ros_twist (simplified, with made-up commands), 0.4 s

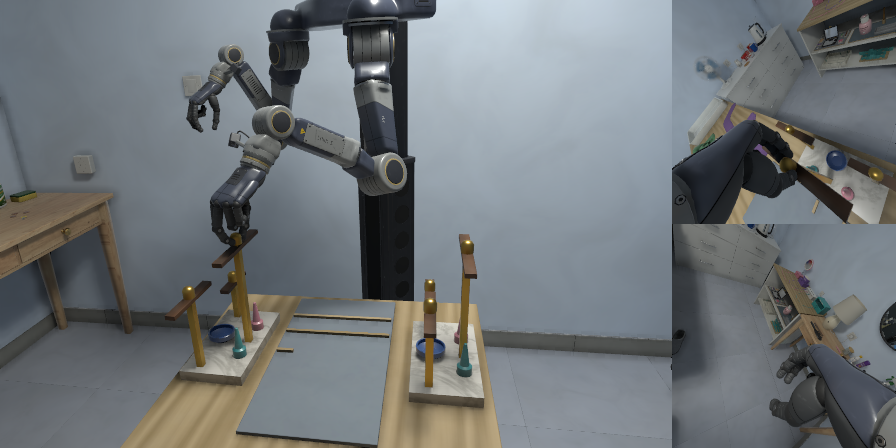R 330 -330 394, 0 0 -100, 100 0 0, 30, tips 15 24 125, 24 70 126, 7 69 125, -10 40 66, -21 39 59. L 506 315 265, -1 0 -100, -97 -24 1, 16, tips 16 -31 125, 24 -61 126, 6 -62 126, -10 -40 63, -21 -39 57. Base. Camera 803 1185 605, -49 -80 -34, -84 54 -5

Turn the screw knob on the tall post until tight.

right_twist: {linear: {x: 0.001, y: 0.001, z: 0.000}, angular: {x: 0.00, y: 0.00, z: 0.00}}
right_gripper: {position: 0.030}
right_thumb: {thumb_x: 0.000, thumb_y: 0.000, thumb_z: 0.000}
right_index: {index_x: 0.000, index_y: 0.000, index_z: 0.000}
right_middle: {middle_x: 0.000, middle_y: 0.000, middle_z: 0.000}
right_ring: {ring_x: 0.000, ring_y: 0.000, ring_z: 0.000}
right_little: {little_x: 0.000, little_y: 0.000, little_z: 0.000}
left_twist: {linear: {x: 0.001, y: 0.000, z: 0.000}, angular: {x: 0.00, y: -0.01, z: -1.93}}
left_gripper: {position: 0.000}
left_thumb: {thumb_x: -0.002, thumb_y: -0.011, thumb_z: -0.005}
left_index: {index_x: 0.000, index_y: 0.003, index_z: -0.001}
left_middle: {middle_x: 0.000, middle_y: 0.002, middle_z: -0.002}
left_ring: {ring_x: 0.000, ring_y: 0.000, ring_z: -0.007}
left_little: {little_x: -0.001, little_y: -0.001, little_z: -0.007}
cmd_vel: {linear: {x: 0.000, y: 0.000}, angular: {z: 0.000}}
